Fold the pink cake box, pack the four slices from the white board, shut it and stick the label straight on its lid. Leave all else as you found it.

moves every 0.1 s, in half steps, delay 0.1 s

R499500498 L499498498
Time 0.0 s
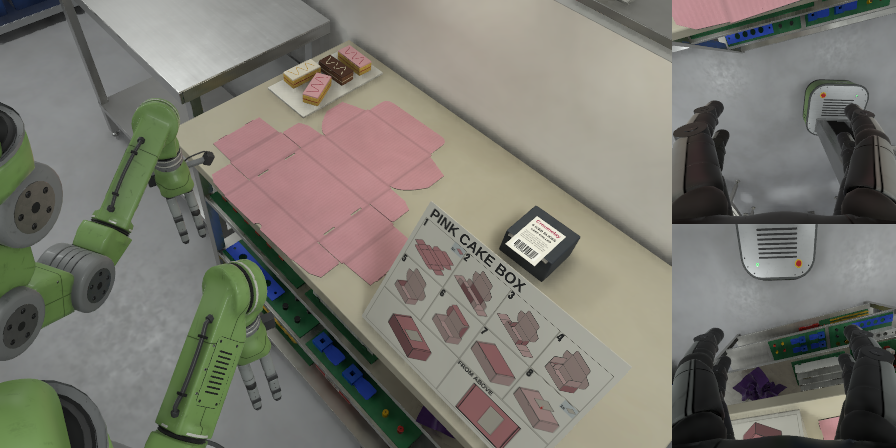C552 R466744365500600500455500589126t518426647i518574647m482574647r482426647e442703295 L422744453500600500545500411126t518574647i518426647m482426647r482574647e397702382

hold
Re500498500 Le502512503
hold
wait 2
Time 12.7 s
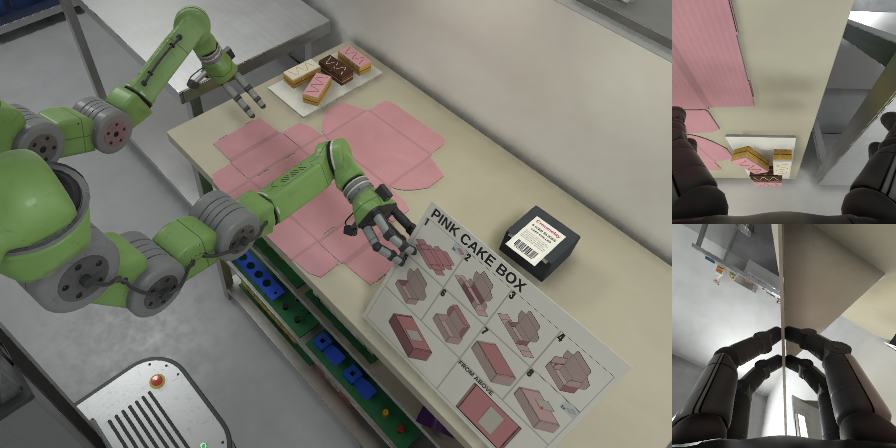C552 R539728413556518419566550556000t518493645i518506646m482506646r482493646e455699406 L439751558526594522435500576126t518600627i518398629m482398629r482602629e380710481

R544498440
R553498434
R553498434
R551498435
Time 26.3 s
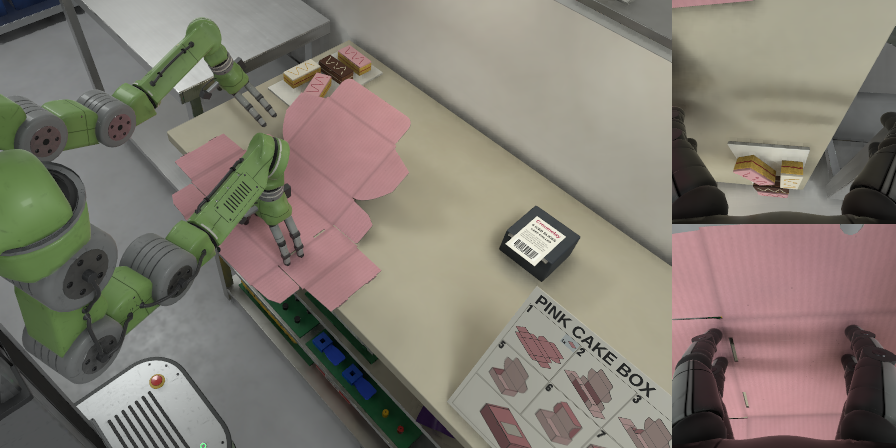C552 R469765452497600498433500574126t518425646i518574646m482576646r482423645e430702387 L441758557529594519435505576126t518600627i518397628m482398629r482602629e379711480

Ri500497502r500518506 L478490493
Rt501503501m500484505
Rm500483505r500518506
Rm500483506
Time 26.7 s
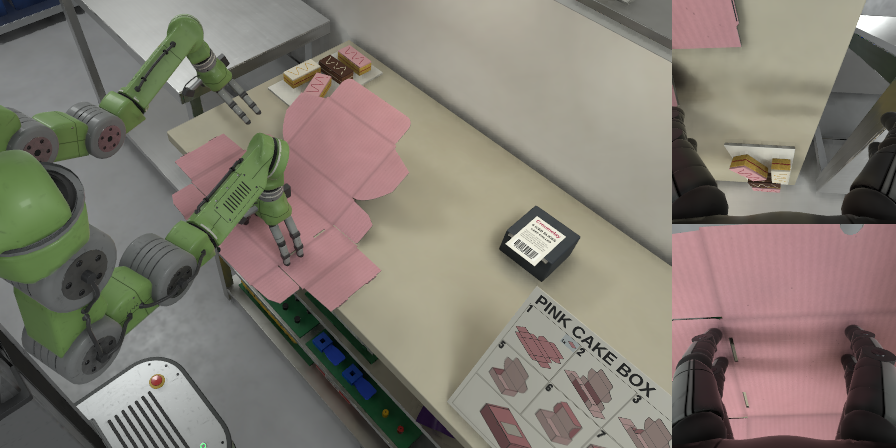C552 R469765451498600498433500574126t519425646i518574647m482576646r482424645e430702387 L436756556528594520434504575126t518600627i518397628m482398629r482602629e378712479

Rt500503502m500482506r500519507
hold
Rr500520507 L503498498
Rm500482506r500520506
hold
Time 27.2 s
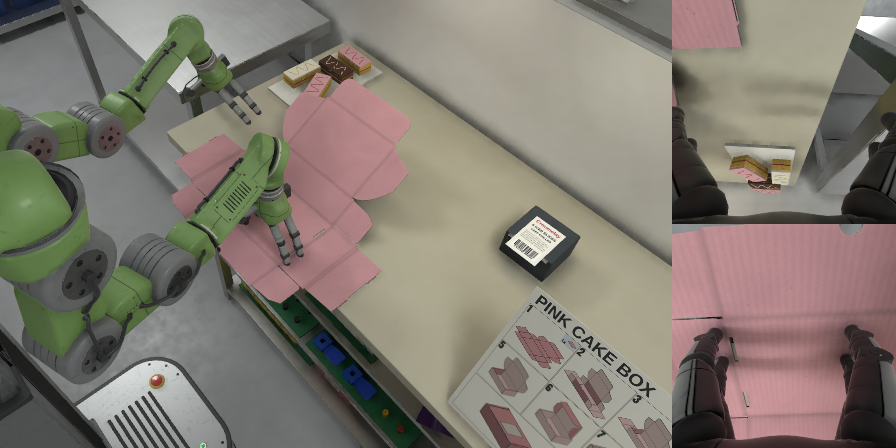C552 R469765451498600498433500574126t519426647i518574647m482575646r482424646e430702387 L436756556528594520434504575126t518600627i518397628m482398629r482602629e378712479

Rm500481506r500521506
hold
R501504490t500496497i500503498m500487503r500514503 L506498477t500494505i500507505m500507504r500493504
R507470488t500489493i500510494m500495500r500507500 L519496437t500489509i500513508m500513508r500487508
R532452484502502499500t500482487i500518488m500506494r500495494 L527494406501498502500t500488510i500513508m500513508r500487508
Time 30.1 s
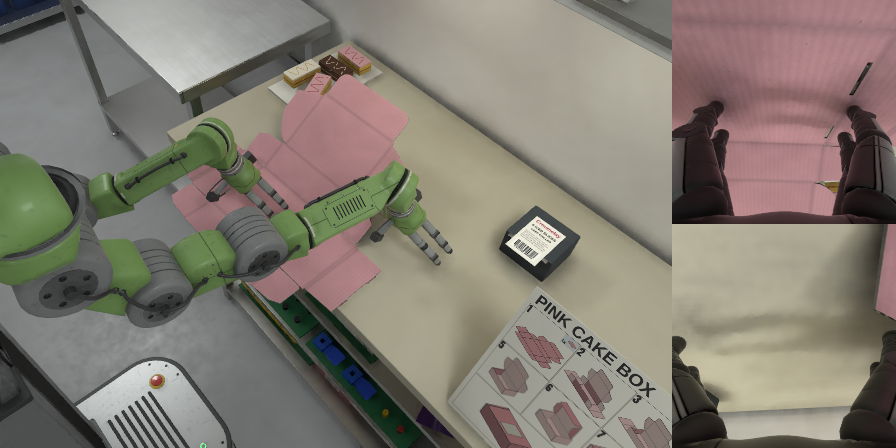C552 R545762457520593529430493571126t519399627i518602629m482601630r482397629e469692397 L458763482528593526431501572126t517576646i518426646m482425647r482575647e371727442

R456462510502494532500m500501498e522466507 Lt502495502e493504497
R441478505499494532500m500502498e509486506 L493526500
R435484502494496528500i500504496m500501499e498494504 Lt502494503
R435492492491498523500i500505495m500501499 L492526498505502497500t502493503
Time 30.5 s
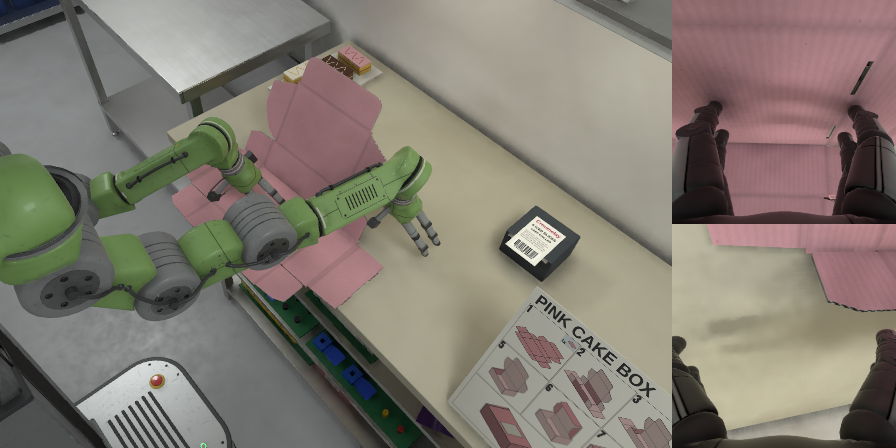C552 R535756458500595531430478568126t519399627i518599632m482602629r482397629e471689397 L459764482528593526430501572126t518578645i518424646m482425647r482575647e371727442

R437500481486500519500i500505495 L491524497512504490500t501492504i500503501
R444512465482500517500i500504497 L488524496517504482500t501491503
R454518459483500514500i500504497 L488524493521502477500t501491503i500504501
R458522454484500508500i500503497 L488526493524502475500t501490503i500505502
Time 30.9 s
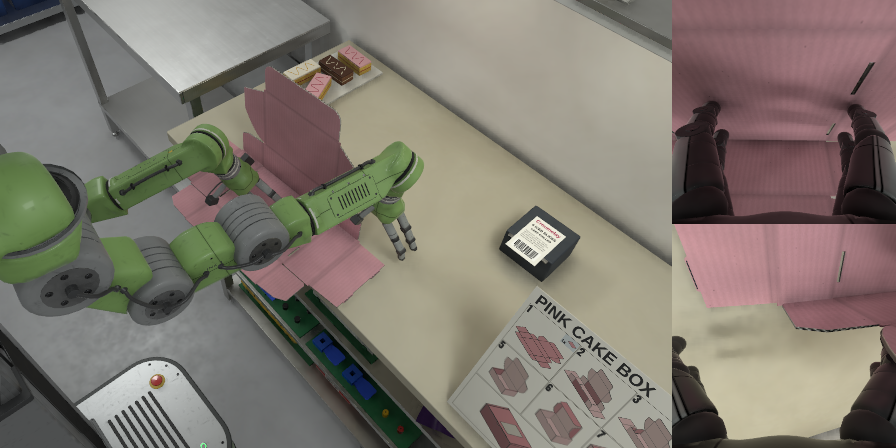C552 R523757453488597522433476570126t519399627i518603628m482601629r482397629e467689396 L458763482535587534430500572126t518577646i518423646m482425647r482575647e363729438

R456520452486498500500 L489526495526504471500i500506502
R454518456485498491500 L491526497524504475500t502490503i500507502
R457516464481498486500i500499500 L493526497517504482500t503489504
R469512478484498487500 L494526499508504490500t503489504i500509503
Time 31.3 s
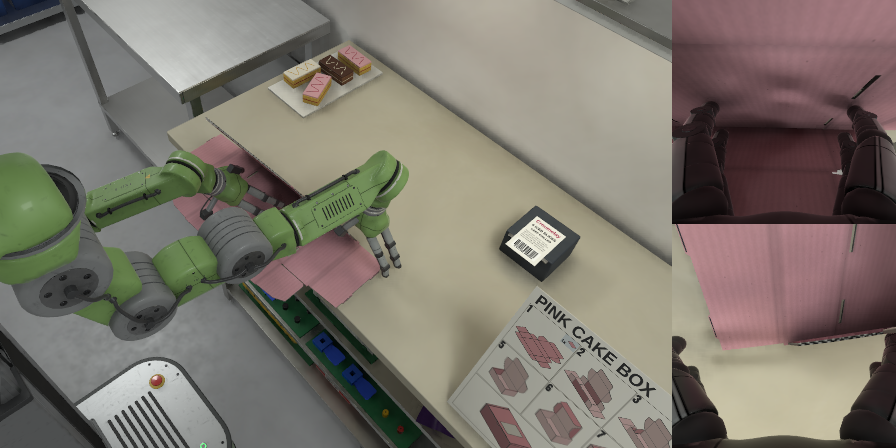C552 R515760443490599512433484573126t519399627i518603628m482601629r482397629e457695391 L457762481550572548430500572126t517576645i518422645m482425647r482575647e352732435

R485506491 L496524501502504496500t503488504i500510504
hold
L499524503t504487504i500511504
Ri500503497 Li500512505
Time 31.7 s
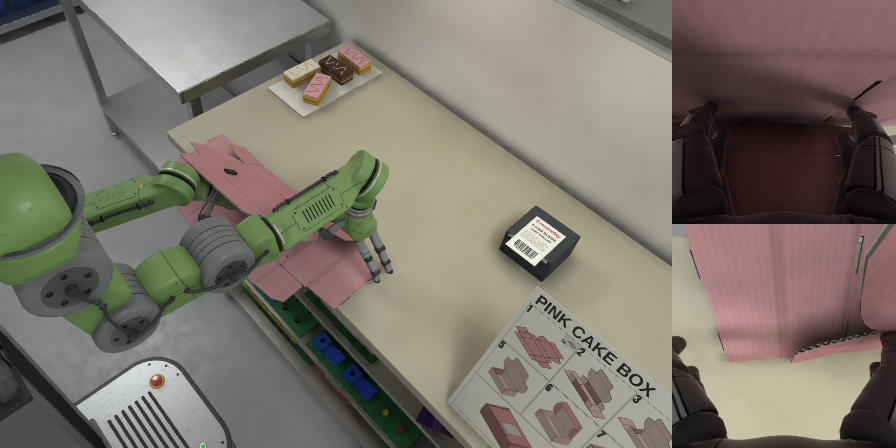C552 R512760441493599508433490574126t519399627i518601629m482601629r482397629e455696390 L457762480552569550431500572126t517576645i518422645m482425647r482575647e350732434

Lt504486505i500513505
Ri500504497
Lt504485505i500514506
R511506509500496500500i500504497 L501526504491500508500i500515506
R537500524506496506500 L503528508476500525500t504484505i500516506
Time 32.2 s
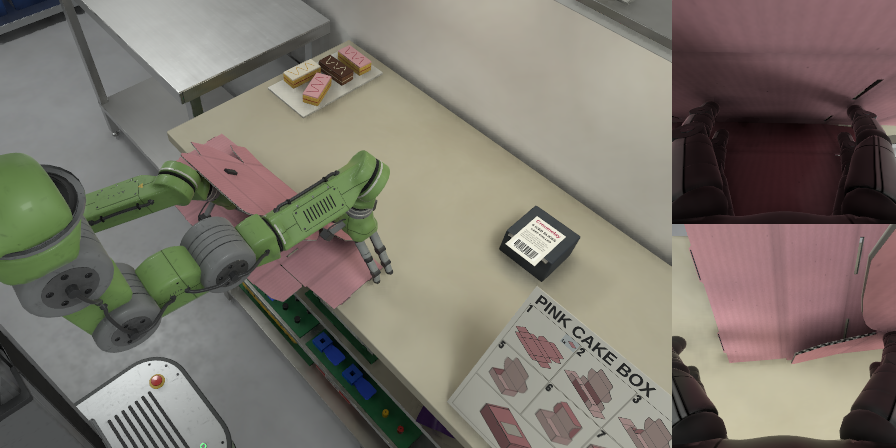C552 R512760441493599508433490574126t519399627i518604627m482601629r482397629e456695391 L457762480552570550431500573126t518576646i518422645m482425647r482575647e351732434

R561496531508498504500i500499500 L505530508465500538500t504484505
R575496527502498496500 L505532508458500542500t504484505i500517506
R576504514498498487500i500497502 L505534508458500542500i500518506
R576512495498500479500e520494508 L504534507458498542500t504483505i500519506e595472545
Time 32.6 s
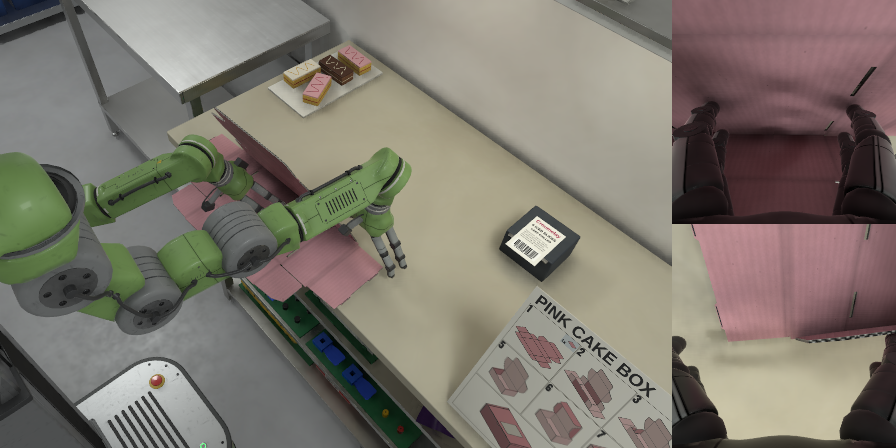C552 R524760446491599510432487572126t519399627i518602629m482601629r482397629e468689397 L458763482532589531432499573126t518576646i518423646m482425647r482575647e370727441

R574518482500502474500 L502536506458498542500
R574522475501502473500 L501536504458498542500t503482505i500520506
R560518482500500478500 L498532504467498534500
Ri500502499 Lt502482505i500521506
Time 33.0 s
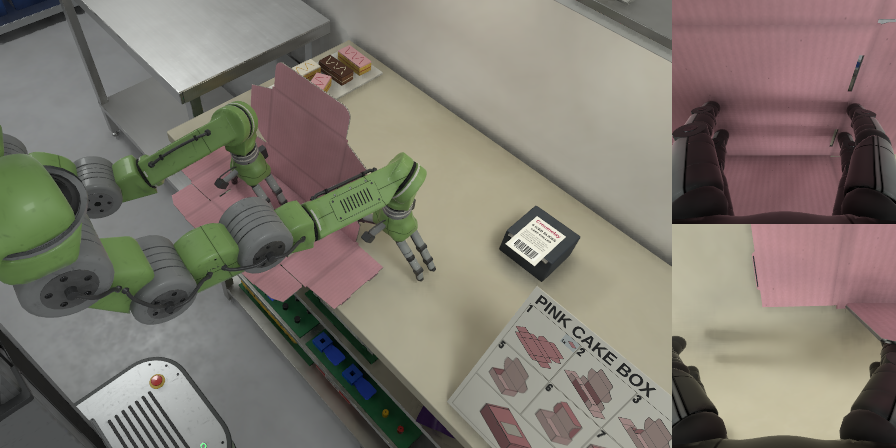C552 R539764443506599510432497573126t519399627i518601630m482601629r482397629e471691396 L460765483504600504433500574126t520576646i518423646m482425647r482575647e389717451

R509498499500500493500 Lt501482505m500501500r500499500
L489526495498496501500i500520505m500502500
R498498501 Lt500483504
Lm500502500
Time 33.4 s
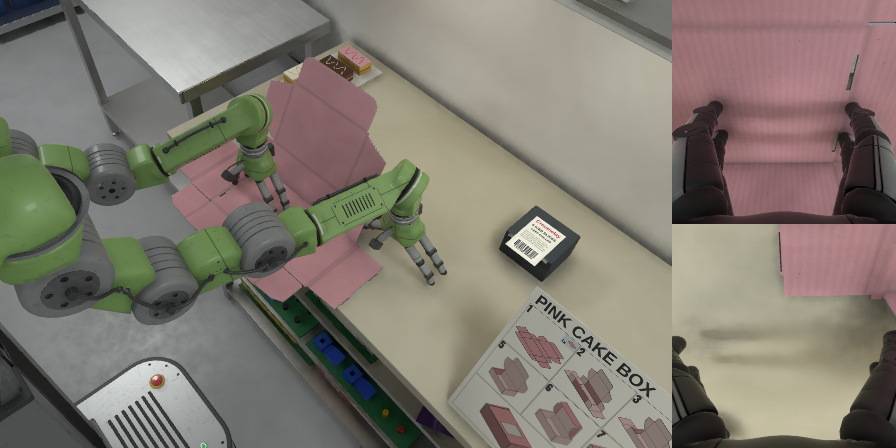C552 R541765442510599510432500573126t519399627i518603629m482601629r482397629e470692395 L460765483500600501432500573126t520573647i518426646m482425646r482575647e390716452

Lt499484504r500498500
Lm500503501
hold
R499500506 Lt499484504
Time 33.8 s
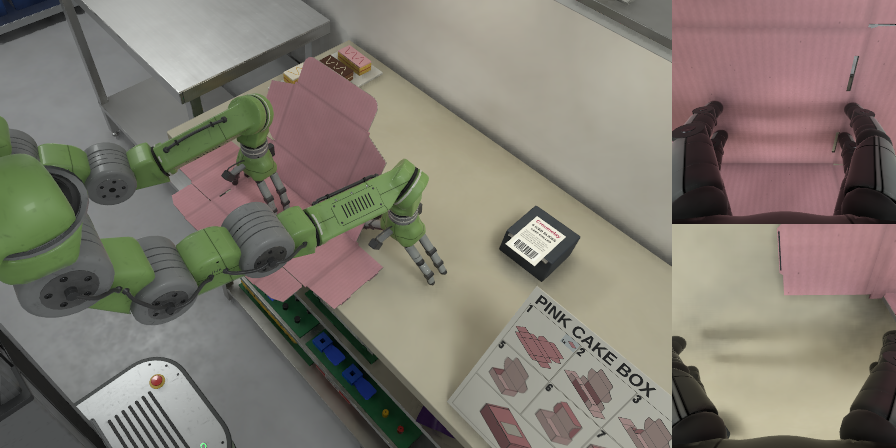C552 R542765442510599510432500573126t519399627i518603629m482601629r482397629e470692395 L460765483500600500432500573126t520573647i518426646m482425646r482574646e390716452

Li500519506
Lm500504502
Lt499485504
hold
Lr500498501
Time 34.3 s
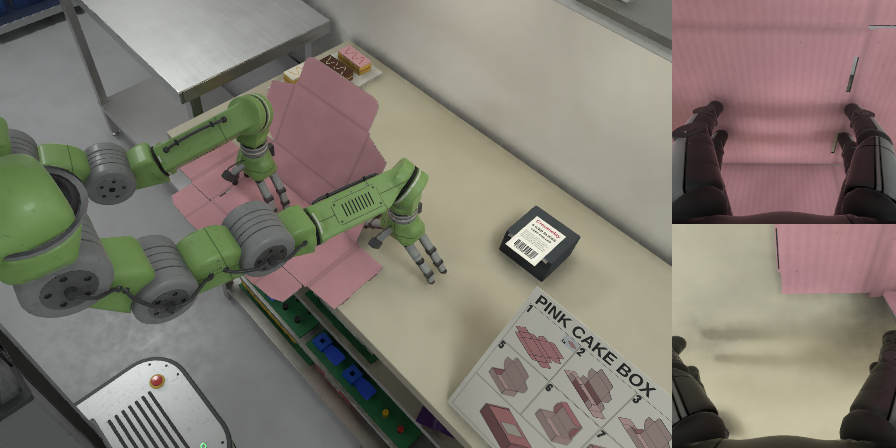C552 R541765443510599510432500573126t519399627i518603629m482601629r482397629e471692396 L459765483500600500431500573126t519573646i518426646m482425646r482574646e390716452

R484486494496498505500e494502499 Lt499485505m500505502
R466470484492496510500i500500499e488500496 Li500519506
R452466474487496513500i500500499
R444474470487498513500 Lt499485504m500505502
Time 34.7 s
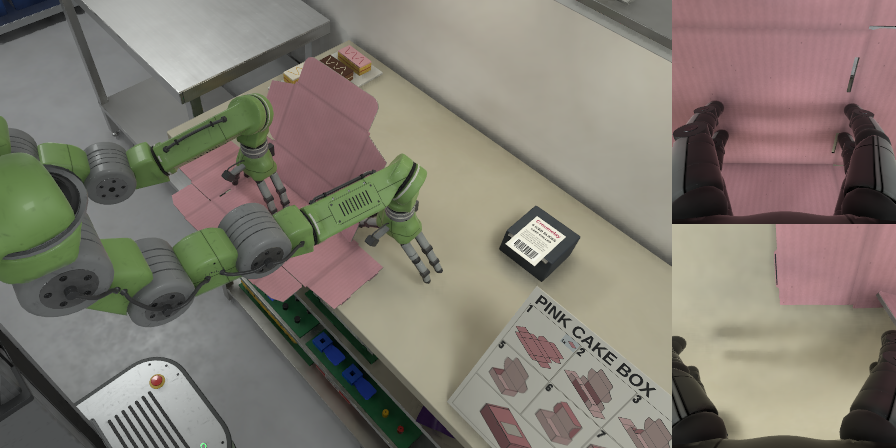C552 R536760439505600505430500572126t519399627i518601629m482601629r482397629e468692395 L460765483500600500431500573126t519573647i518427647m482425646r482574646e390715452

R438482471491500511500
R434488476494500506500 Lt499486504
R429494482i500503497 Lr500498501
R427500488
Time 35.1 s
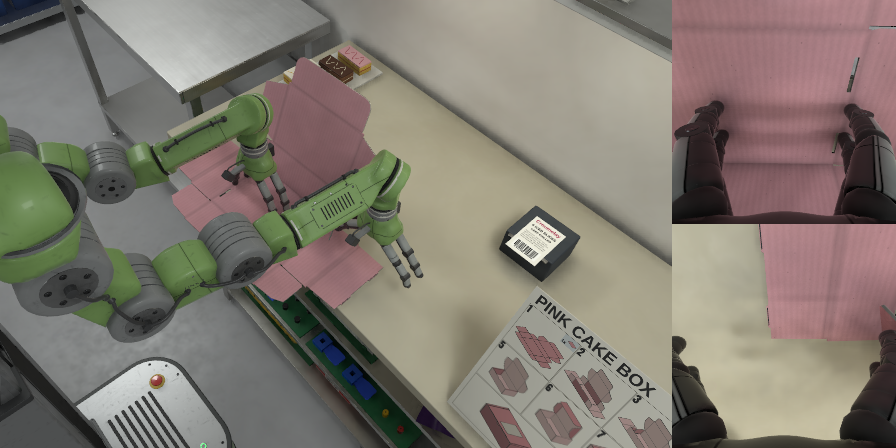C552 R523757434502600501430500572126t519399627i518600630m482601629r482397629e458695390 L459765483500600500431500573126t519573647i518427647m482426646r482574646e390715452

R430506498i500504496 Lm500505502r500498502
R433510511i500505496 Lt499486504i500518505
R439516528i500506495
R448520541i500504497 Li500517505
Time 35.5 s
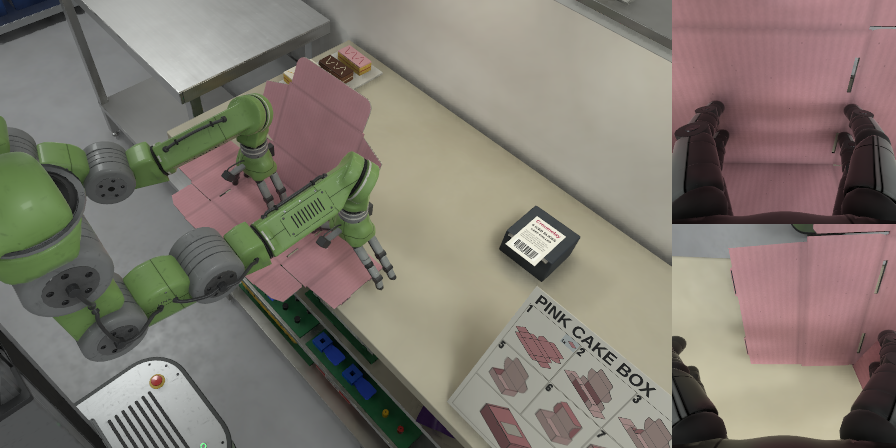C552 R509759435501600501430500572126t519399627i518601629m482601630r482397629e449699387 L460765483500600500431500573126t518573647i518427647m482426647r482575647e390715452

R464526550i500502499m500502498 Lt499487504m500505502
R479528555m500503498 Lr500497501
R494526552
R503524548i500499501m500503498 Lt499488504i500516505
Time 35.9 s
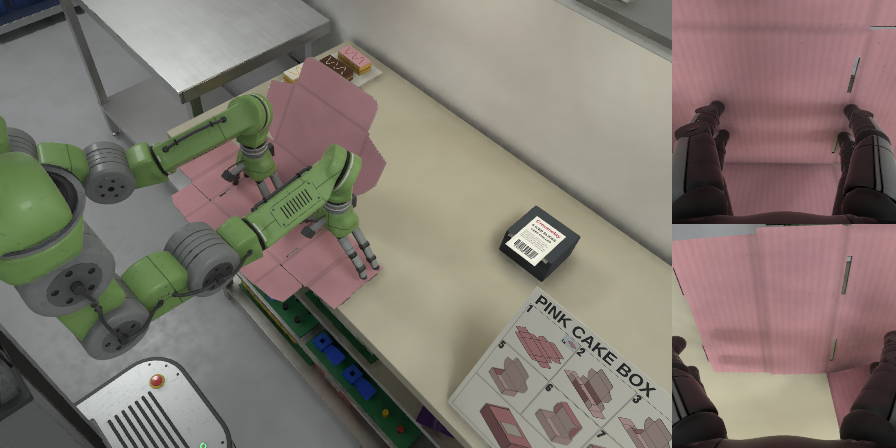C552 R504764446500600500430500572126t519399627i518603628m482603628r482397629e449699393 L460765483500600500431500573126t518573647i518427647m482426647r482574647e390715452

R506516532500500500500
Ri500499500 Lr500497500
R499500503
R499498498 Lt499489503
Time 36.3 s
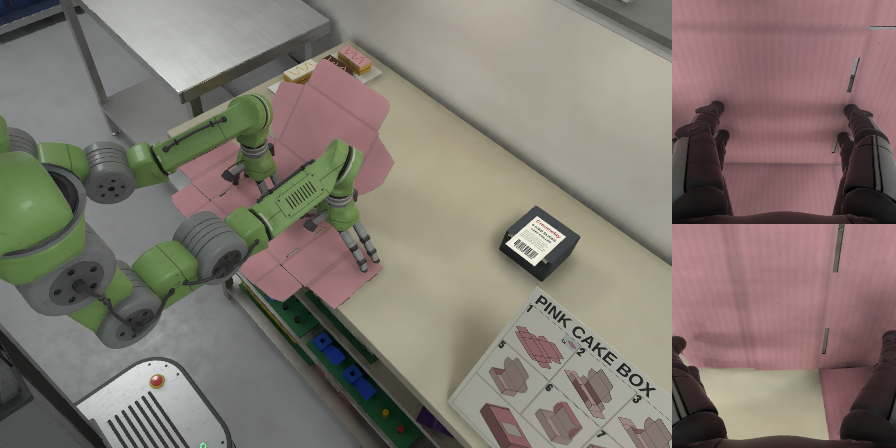C552 R505766449500600500430500572126t519399627i518602629m482604628r482397629e450699396 L460765483500600500431500573126t518573647i518427647m482426647r482574646e390715452

R498490475m500499500 Li500515504
R500480445 Lt499490503
R511478426
R529482424 Lm500504502
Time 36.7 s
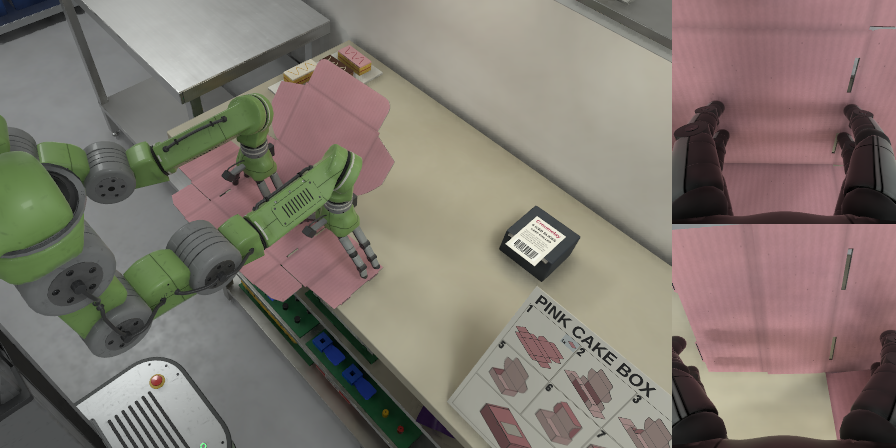C552 R506763440501600501430500572126t519399627i518601630m482601630r482397629e448700389 L460765482500600500431500572126t518573647i518427647m482426647r482574646e390715452

R546486429m500502499 Lr500498501
R554486433498500501500 L490524499t500491503i500514504
R514490441495500503500m500501499 L491512501500500500500
R456494452491500508500 L489498502e494510499
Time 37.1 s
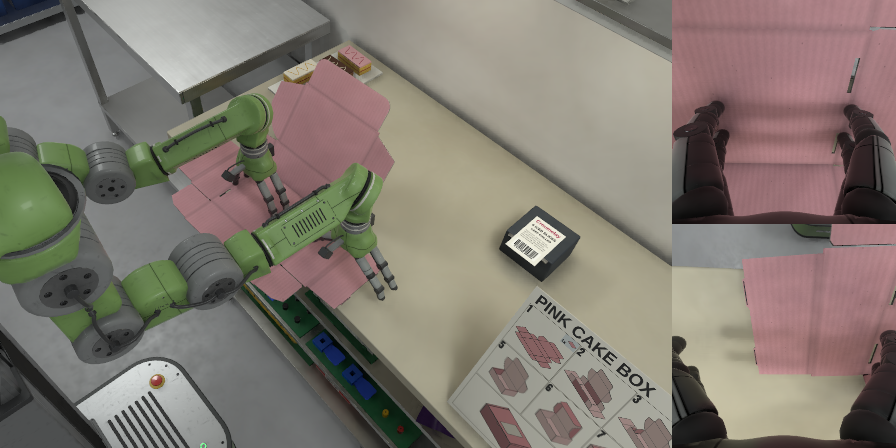C552 R514760426499600500430499572126t519399627i518601630m482603628r482397629e450699384 L459765483500600500431500572126t518573647i518427647m482426647r482574646e390715452

R407498468489500509500 L493486504500498500500
R384498483491500508500 L496480508t500495502i500509503m500504501r500499501
R375500499e423508470 L503482512t501500500i500503501m500499499r500501500
R373502514498500501500e425526470 L509490513t500507498i500491498m500497499e509492506
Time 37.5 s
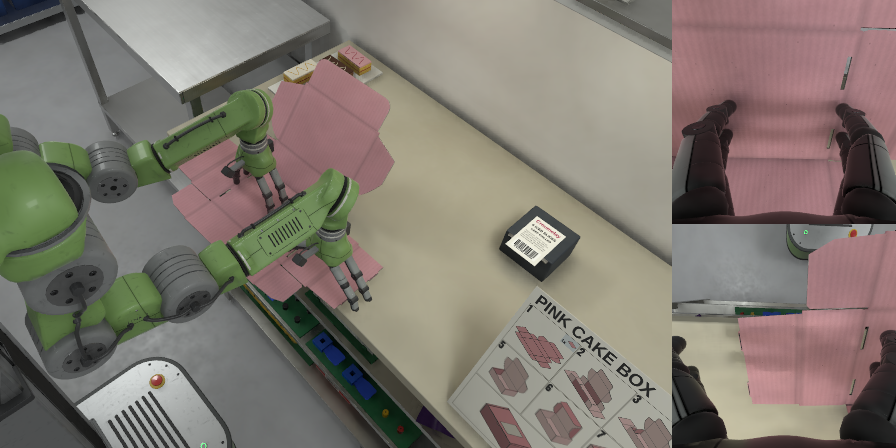C552 R493760422495600495430500572126t519399627i518601630m482601629r482397629e435701377 L459762484500600500430500572110t518566650i518439651m482430648r482573647e390715453

R380504517505500497500 L513500513t500508497i500488496m500496498r500501499
R391506509511500491500 L512506511i500489496
R412510491521500481500 L507510507
R431514471531500470500 L502514503i500497499r500501500
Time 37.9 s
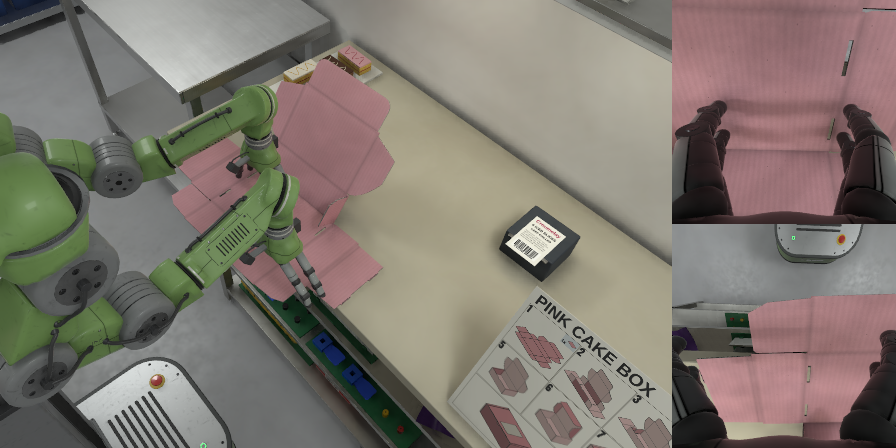C552 R472761424503600503430500572126t519399627i518601630m482601629r482397629e418706365 L462763487500600499430500572126t518573647i518428647m482427647r482573646e393713454

R443516456540500462500 L500514500
R444516451545500456500 L499518498i500499500
R448522453544500454500 L499518498
R459530460539500458500 L497522499
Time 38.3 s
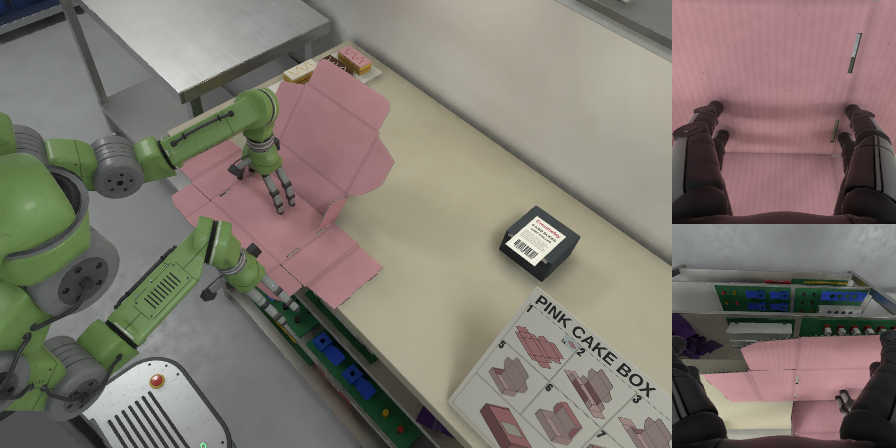C552 R461764415531590530431500572126t519399627i518601630m482601629r482397629e395711335 L462765487500600500430500572126t518575646i518426646m482426646r482575646e393714455

R476544475531498467500 L497524499
R491560489522498478500 L497526499t500499500
R505564504515500486500
R516556513509500489500 Lr500498501
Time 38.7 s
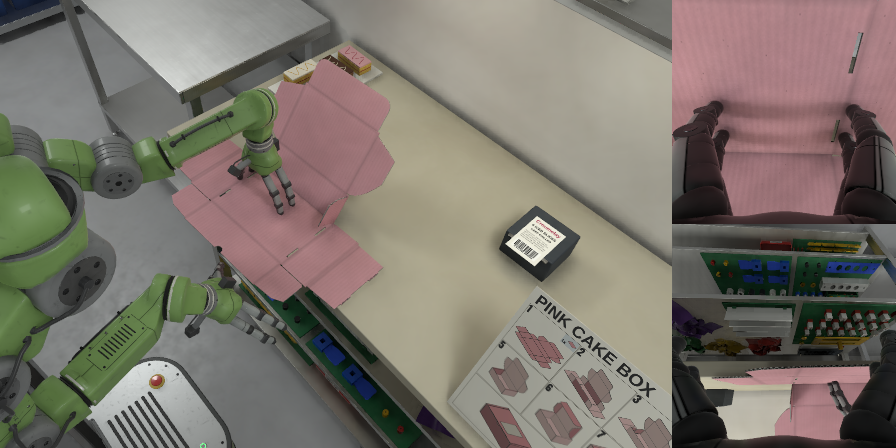C552 R459775412545577545430500571126t519399627i518601630m482601629r482397629e388713322 L462765487501600500430500572126t518575646i518426646m482426646r482575646e393714455

R524532522507500493500 Lt500498501m500500501
R528502527 Lr500497501
R525470527
R517448518
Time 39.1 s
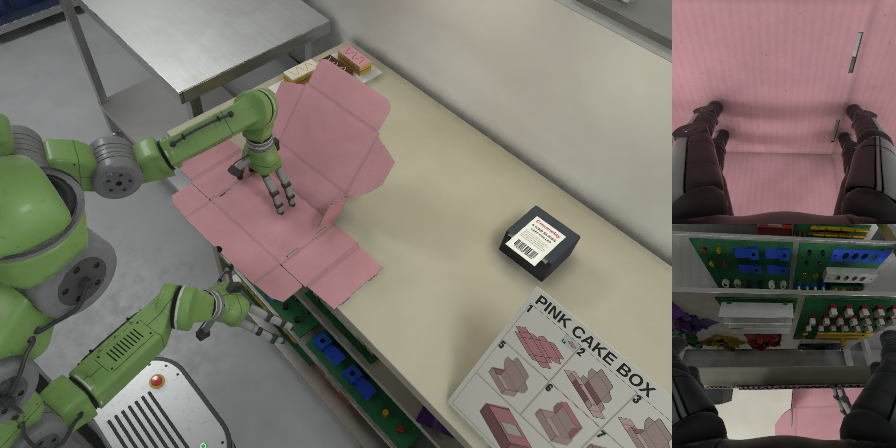C552 R464776417548574547430500571126t519399627i518601630m482601629r482397629e389716326 L462765487501600500430500572126t519575646i518426646m482426647r482575646e393714455

R513438513498500501500 Lt500497502
R519436518498502504500m500502499
R527438530496502508500 Lr500497502
R534446537493502512500m500503498
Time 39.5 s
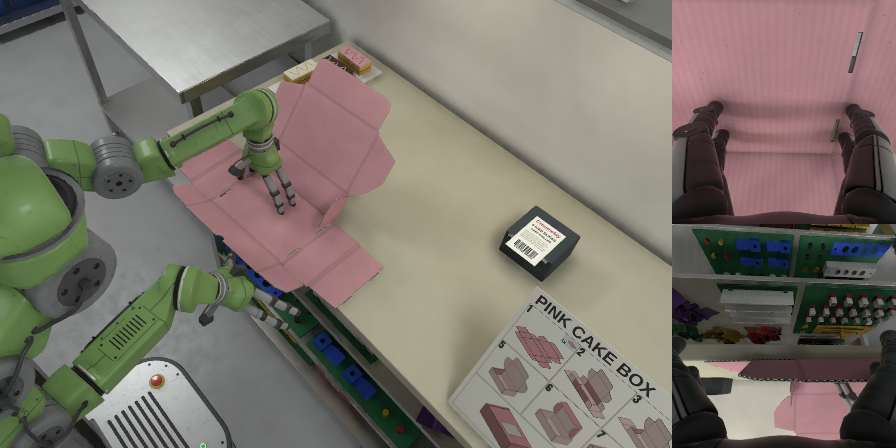C552 R467764419547576545430501571126t519399627i518601630m482602629r482397629e391716330 L463765487501600501430500571126t519575647i518426646m482426647r482575646e394714455

R540456543488502515500 Lr500496502
R546468549484502520500m500502498 Lt500497501m500500499
R551480552479502523500 Lr500496501
R551496552475504528500 Lt500496501
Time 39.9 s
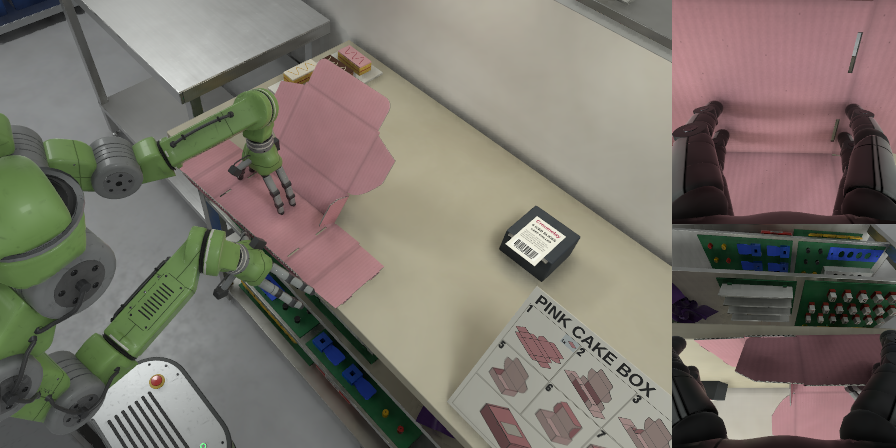C552 R475758427537585537429500570126t519399627i518601630m482604627r482397629e403718347 L463765487501600501430500571126t519575647i518426646m482426646r482575647e394714455

R549510549470504531500 Li500501501
R544524545469504533500m500498501 L496526498498500501500
R536532536466502532500
R528538527466502532500m500497502 Lm500501501
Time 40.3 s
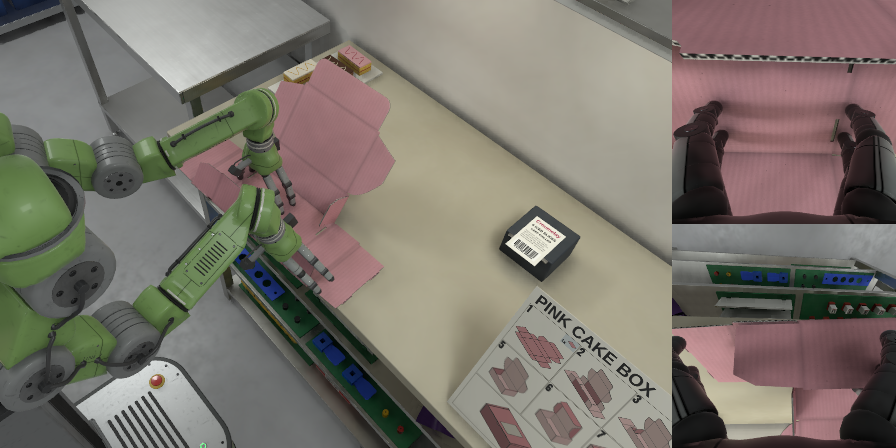C552 R482762435517597519429499571126t519399627i518601630m482604627r482397629e421715368 L462765487501600501430500571126t519574646i518425646m482425646r482574646e394714455

R521534517473502525500 Li500502501
R511528509482504512500m500497502 Lt499496502
Rm500495503
R504520507m500494504
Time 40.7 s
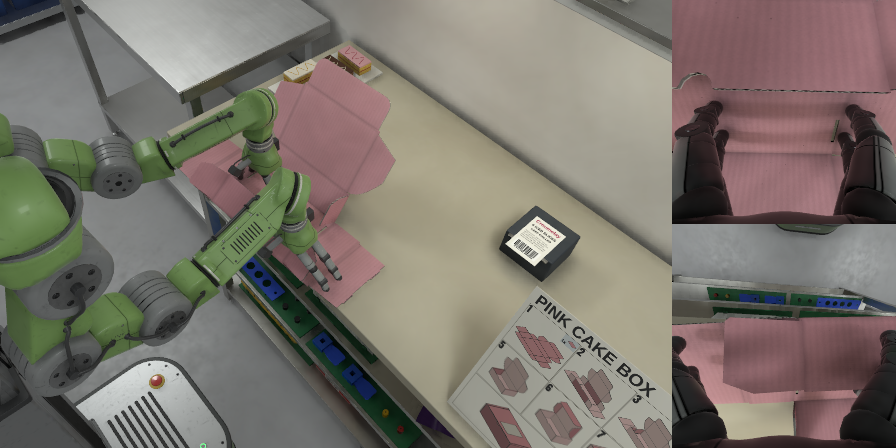C552 R484764437504599512427495568126t519399627i518601630m482606626r482397629e429712375 L462765487501600501430500571126t518575646i518426647m482426646r482574646e394714455

hold
Rm500494504
R499510498m500493505 Li500502501r500496502
R488490489488512493500
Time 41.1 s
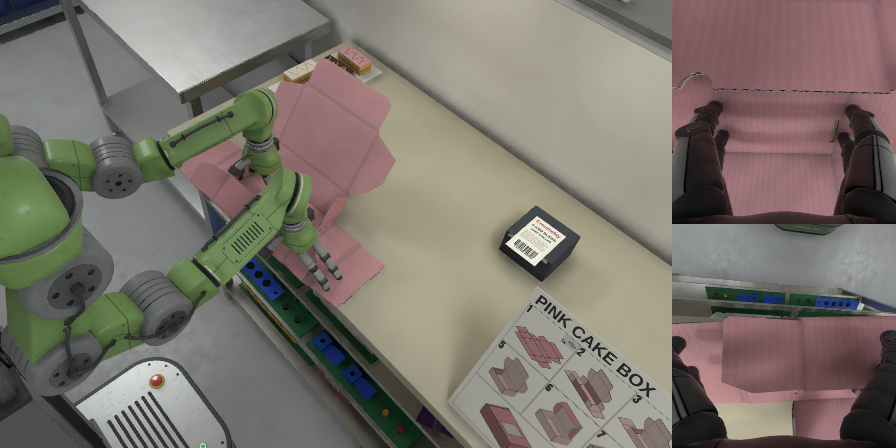C552 R484763437504599512427494568126t519399627i518601630m482604627r482397629e429712375 L462765487501600501430500571126t518575647i518425647m482426646r482574646e394714455

R476474478m500493505 Lm500501501
R465468465488506496500 Lt500495502
R460472457487504502500 Lt500495501i500503500
R455484450486502507500m500499501 Lr500496501
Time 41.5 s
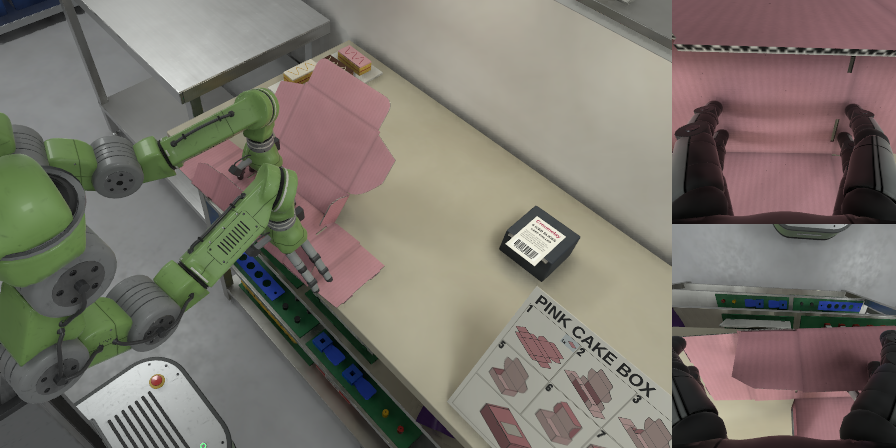C552 R477757430506600507429499571126t519399627i518601630m482599631r482397629e423710370 L463765487500600501430500571126t519574647i518425646m482425647r482574647e394714455

R459502445480502513500m500500499
R473522441472502519500m500501499 Li500503501
R498530439470500520500m500503498
R531520439476500511500m500505497
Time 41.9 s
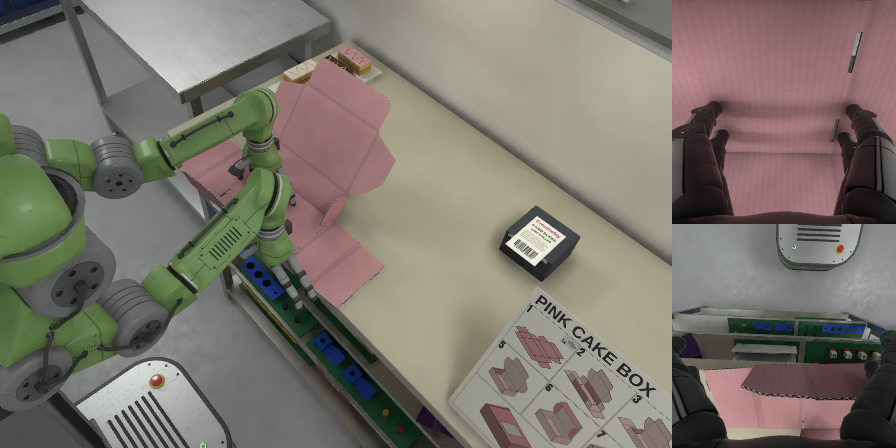C552 R472760418495599491430503571126t519399627i518601630m482598631r482397629e422706368 L463765487501600501430500571126t519575646i518425646m482425647r482574646e393714455

R558508435483500504500m500504497 Lt499494502i500504502m500502500
R572498436489498498500
R578496437491498494500 Lt499494503
R581494437490498492500 Li500504502m500503501
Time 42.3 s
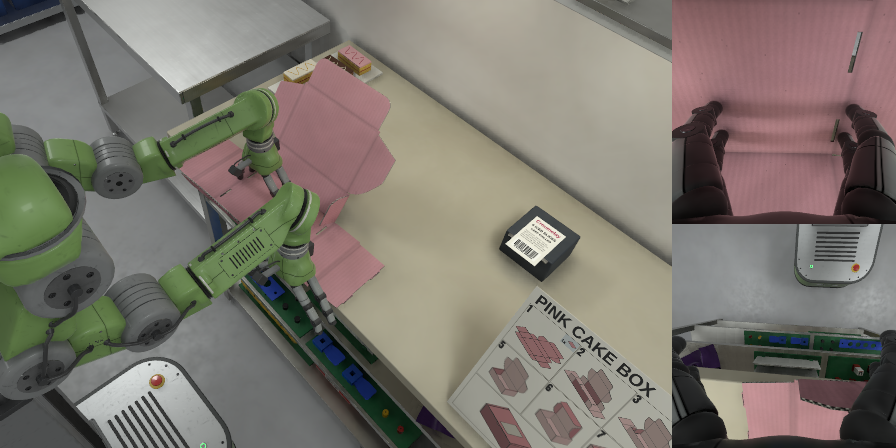C552 R485760404495598483429508570126t519399627i518601630m482601630r482397629e427707370 L463765487501600501430500571126t519575646i518425646m482425646r482574646e393714455

R566496447 Lr500495502
R536496471 Li500504502
R512500492498500497500
R501500502 Li500504502
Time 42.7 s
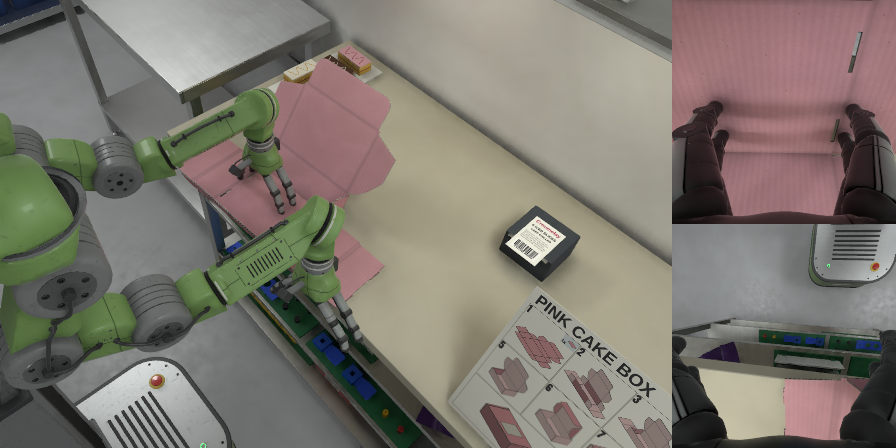C552 R494759397497598480429512570126t519399627i518601630m482600630r482397629e431707370 L463765487500600500430500571126t519575646i518426646m482426646r482574646e394714455

Lt499493502
hold
Li500504502
R502502503
Lt499493503m500503502
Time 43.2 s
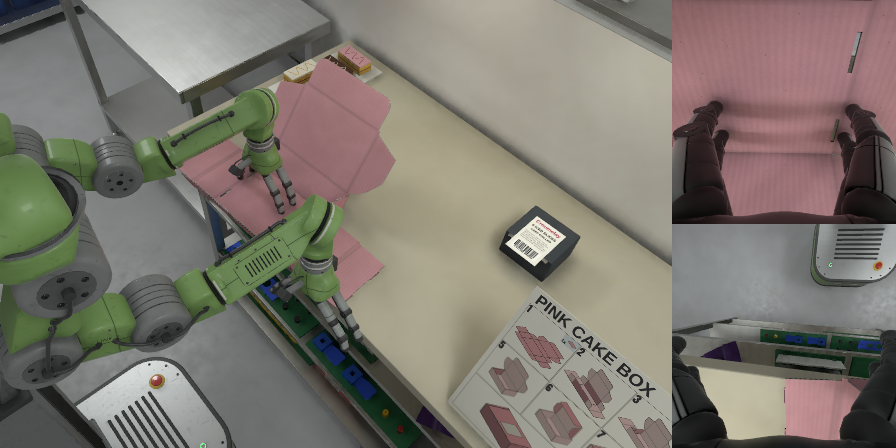C552 R494759397498598479429513569126t519399627i518601630m482600630r482397629e431707370 L463765487500600500430500571126t519574646i518426646m482426646r482574646e394714455

R502502503
Lr500495502
hold
Li500505502
R497500495500502500500 L501526490498504501500
R491500487500506500500 L503526483498508501500
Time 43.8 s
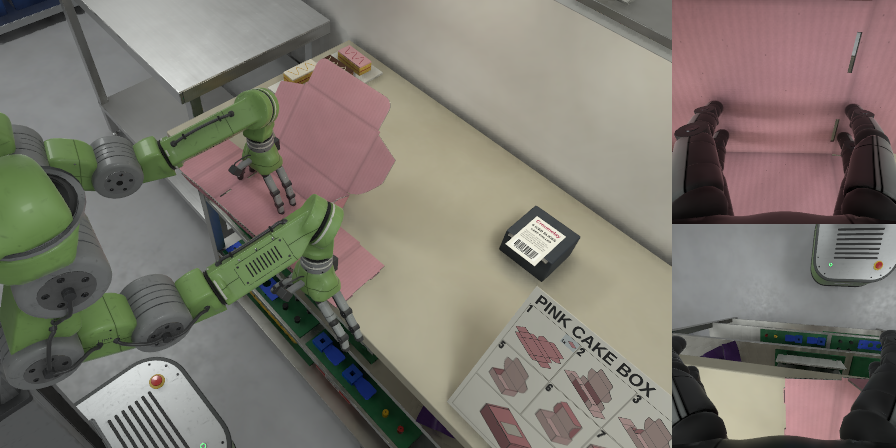C552 R494760397498598479429513569126t519399627i518601630m482600630r482397629e430708370 L463765487501600500430500571126t519574647i518426647m482426647r482574646e394714455

R488502482500508500500 L507526478498512501500m500503501
R488502479500508500500 L510526475501512502500t498492502
R488500479500506500500 L508526473501514502500t498491503i500503501m500501500
R488500479500506500500 L508526473499514503500
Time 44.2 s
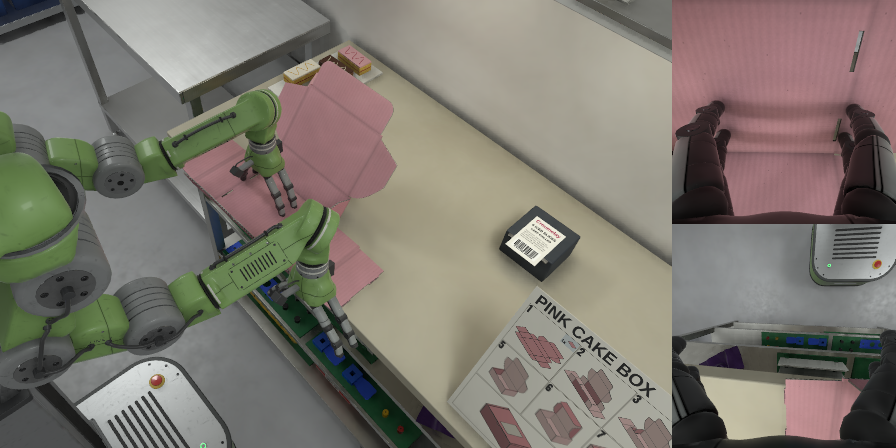C552 R491760393497598480433513573126t519399627i518601630m482600630r482397629e427708367 L465765485501600500434501575126t518575646i518427647m482427647r482575646e395714454

R493502486 Li500502501r500494503
hold
L494526494501500502500t499490503m500500499
L491526497501498502500m500499500
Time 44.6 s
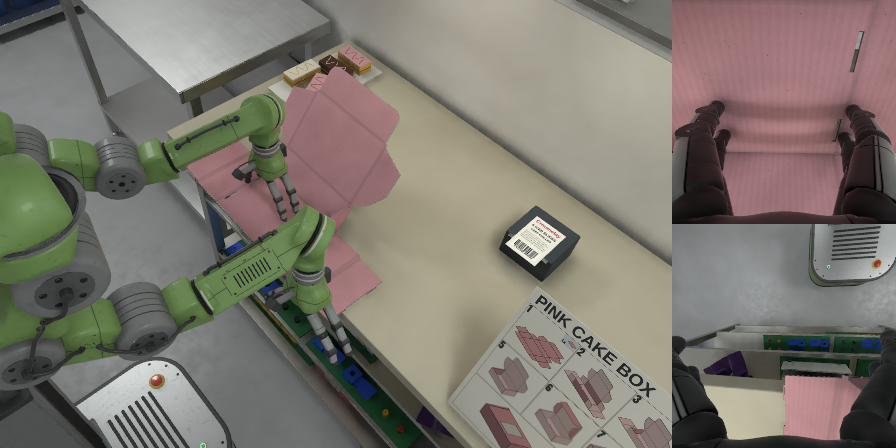C552 R490760391497598480434513574126t519399627i518601630m482600630r482397629e426708366 L466765483501600500437501578126t518575646i518427647m482427647r482575647e396713453

R500500500m500502499 L491526497499496503500i500502501
hold
L492526496498498501500t501492502i500503501
Lr500496501
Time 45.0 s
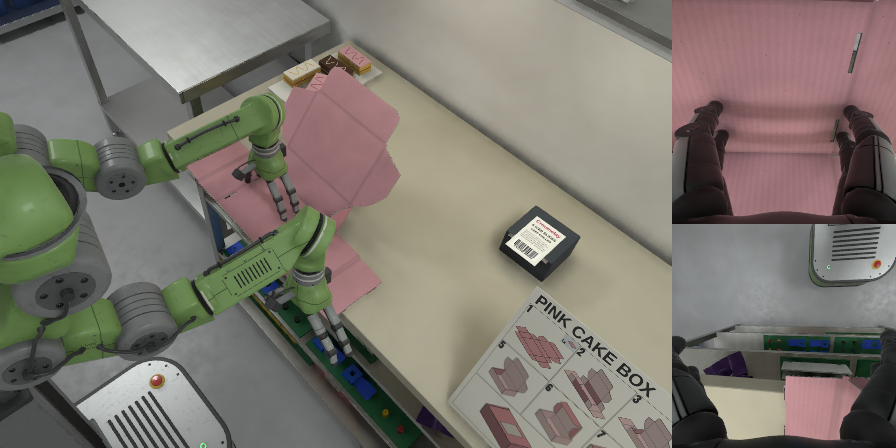C552 R490760391496598480434513574126t519399627i518601630m482603629r482397629e426707366 L466765483500600501436500577126t517573647i518425647m482425647r482573648e395713453

Lm500502500
Lt501493502
Lt502493503r500497501
R499500498 Lt502494503i500504502m500502501
Lr500497501
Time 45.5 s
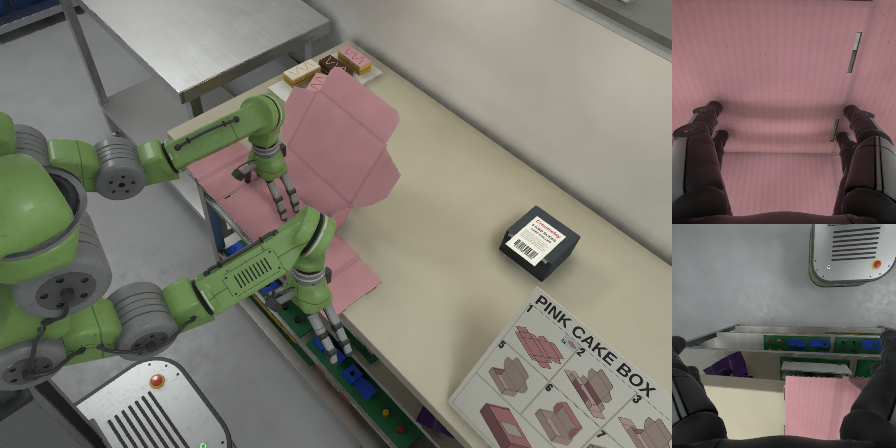C552 R490760391496598480434513574126t519399627i518601630m482603629r482397629e426707366 L466765483500600501437500577126t518573647i518425646m482425646r482573647e395713453

L492526496i500505501
Lm500502501r500497500
Lr500498500
R507498510503502501500 Lt502494502i500505502
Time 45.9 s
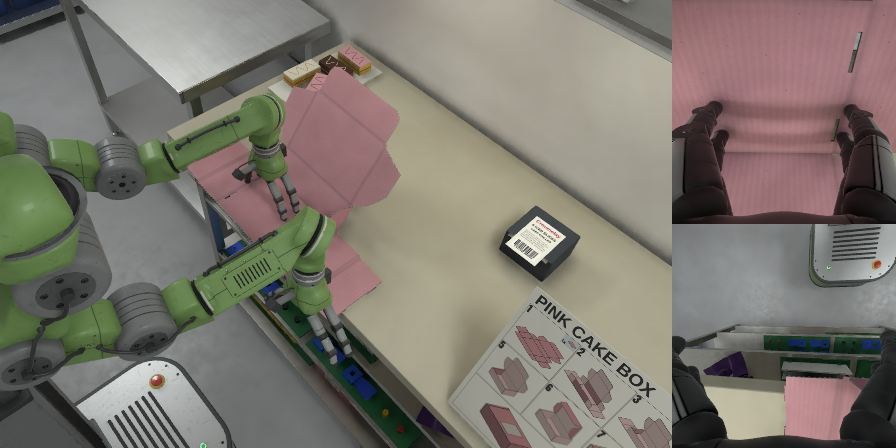C552 R490760390496598480434513574126t519399627i518601630m482603629r482397629e425708366 L466765483500600501437500577126t518573647i518426646m482426646r482573646e396713453

R522490526509502499500 Lm500503502r500498501
R536486541517502496500
R540490550521500496500 Lt502495501
R537498557521500496500m500500499 Lr500498501
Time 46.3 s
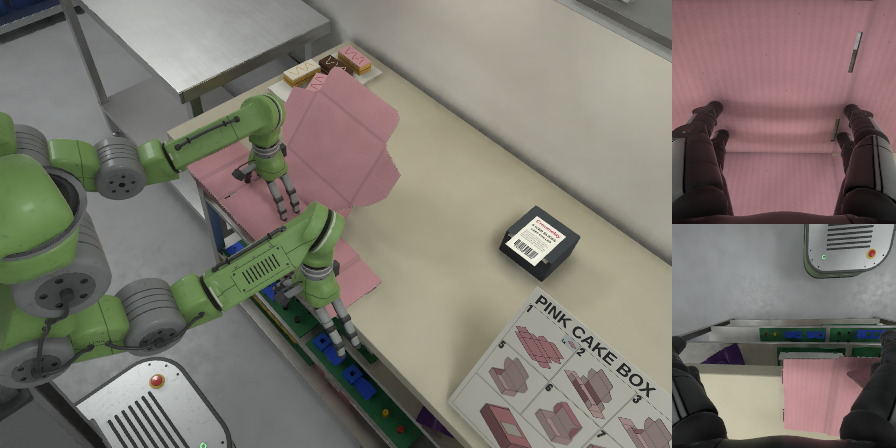C552 R496758398498599489435507576126t519399627i518601630m482602629r482397629e430707368 L466765483501600501437500577126t518574647i518426646m482426647r482573646e395713453

R532502560518500495500 Li500504503m500503501
R526504564514502496500m500501498 Lt502495502r500498501
R520504566509502496500m500502498
R511506567506500498500m500504497 Lr500499501
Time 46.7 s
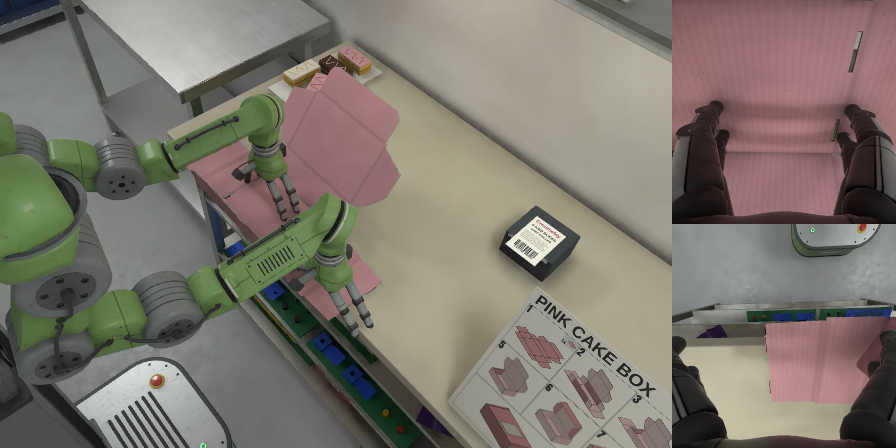C552 R502759411500600499436501577126t519399627i518601630m482599631r482397629e436707373 L466765483501600500437500577126t519574646i518426647m482426647r482574647e395713453

R498510566m500505496
R483514561 Li500504501
R466518554m500503497
R455520541i500503498m500501499 Lm500502500
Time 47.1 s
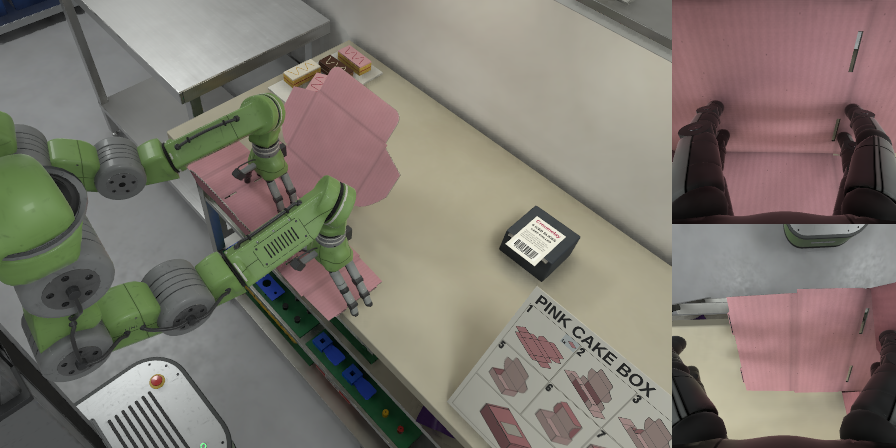C552 R499761423500600500435500576126t519399627i518600630m482602629r482397629e438707377 L466765483501600500437500577126t519574646i518426647m482426647r482574647e395713453

R448524527 Lt501495502i500504501
R448522512i500503498m500501499
R451520501
R460514498
